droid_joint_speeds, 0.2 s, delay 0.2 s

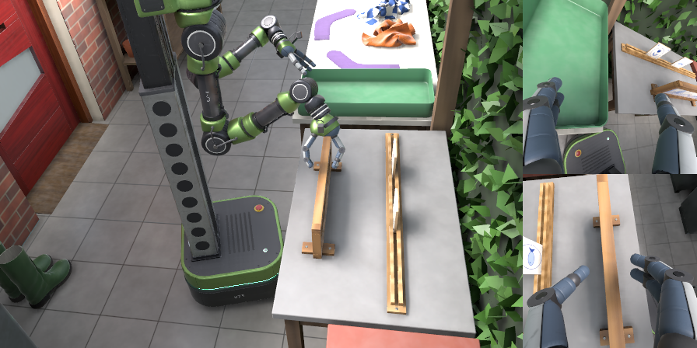R joints 10 -10 135 149 85 -16, 376 -413 184, -20 -54 -82, -96 29 3, 58, tips 0 -38 145, 12 37 147, -12 37 147. L joints 22 -17 130 80 -102 65, 429 142 192, 60 -51 -62, -33 -86 38, 126, tips 0 75 145, 12 -74 147, -12 -74 147. Torso joints 636. Base. Camera 168 -1556 1220, 1 74 -67, 99 -11 -11

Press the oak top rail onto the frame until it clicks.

[-0.22, 0.07, 0.01, -0.31, 0.08, -0.12, 0.53, 0.000, 0.000, 0.000, 0.000, 0.000, 0.000, 0.000, 0.000, 0.000, 0.00, 0.00, 0.00, 0.00, 0.00, 0.00, 0.00, 0.000, 0.000, 0.000, 0.000, 0.000, 0.000, 0.000, 0.000, 0.000, 0.000, 0.000, 0.000, 0.00]
